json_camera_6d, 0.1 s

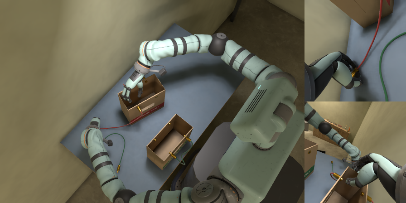R -72 -16 1192, 2 72 69, -82 41 -41, 32, tips 13 17 105, 18 62 105, 3 62 105. L -263 126 1371, -21 38 90, -1 92 -39, 6, tips 15 -26 91, 15 -53 91, 5 -36 63. Base. Camera 1310, 0 -39 -92
{"right": {"position": [-0.072, -0.016, 1.192], "rotation": [0.578, 0.554, -0.600, -0.816, 0.411, -0.407], "gripper": 0.032, "thumb": [0.013, 0.017, 0.105], "index": [0.018, 0.062, 0.105], "middle": [0.003, 0.062, 0.105]}, "left": {"position": [-0.263, 0.126, 1.371], "rotation": [0.977, 0.093, 0.190, -0.012, 0.920, -0.391], "gripper": 0.006, "thumb": [0.015, -0.026, 0.091], "index": [0.015, -0.053, 0.091], "middle": [0.005, -0.036, 0.063]}, "base": [0.000, 0.000, 0.000]}

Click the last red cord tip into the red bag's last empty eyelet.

{"right": {"position": [-0.073, -0.016, 1.192], "rotation": [0.578, 0.554, -0.600, -0.816, 0.411, -0.407], "gripper": 0.032, "thumb": [0.014, 0.017, 0.105], "index": [0.018, 0.062, 0.105], "middle": [0.003, 0.061, 0.105]}, "left": {"position": [-0.263, 0.128, 1.372], "rotation": [0.977, 0.094, 0.189, -0.012, 0.919, -0.394], "gripper": 0.002, "thumb": [0.014, -0.028, 0.091], "index": [0.015, -0.049, 0.091], "middle": [0.005, -0.036, 0.062]}, "base": [0.000, 0.000, 0.000]}
